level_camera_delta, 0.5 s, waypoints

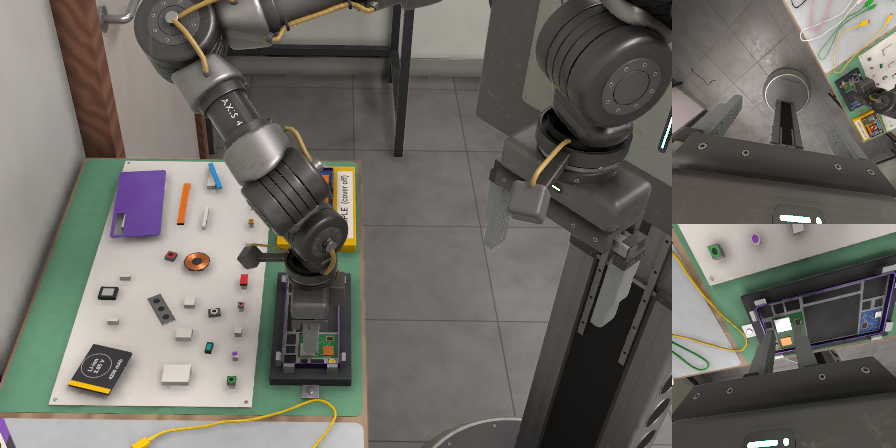R -23 906 776, 0 100 0, 2 0 100, 26. L 190 511 513, 0 100 0, -64 0 77, 110. Base. Camera 957, 1 67 74, 100 -1 0

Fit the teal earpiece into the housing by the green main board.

R363506513499511500500 L499501500500500500500 B500500500
